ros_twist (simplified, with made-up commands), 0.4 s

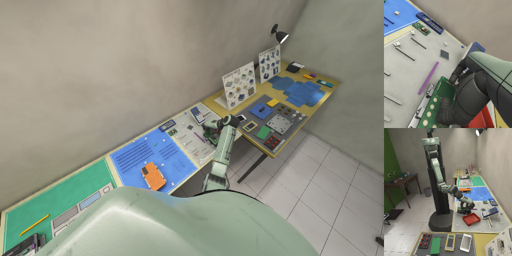R 583 306 46, 0 0 -100, 19 98 0, 24, tips 22 27 129, 22 85 130, 8 54 76, -13 51 68. Base. Head 40 52. Camera 88 49 805, 47 40 -78, 64 -76 0

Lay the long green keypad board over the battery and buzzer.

twist: {linear: {x: 0.016, y: -0.006, z: -0.013}, angular: {x: -0.01, y: 0.00, z: 0.02}}
gripper: {position: 0.008}
thumb: {thumb_x: 0.000, thumb_y: 0.000, thumb_z: 0.000}
index: {index_x: 0.000, index_y: 0.000, index_z: 0.000}
middle: {middle_x: 0.000, middle_y: 0.000, middle_z: 0.000}
ring: {ring_x: 0.000, ring_y: 0.000, ring_z: 0.000}
cmd_vel: {linear: {x: 0.000, y: 0.000}, angular: {z: 0.000}}
head: {pan: 0.00, tilt: 0.00}
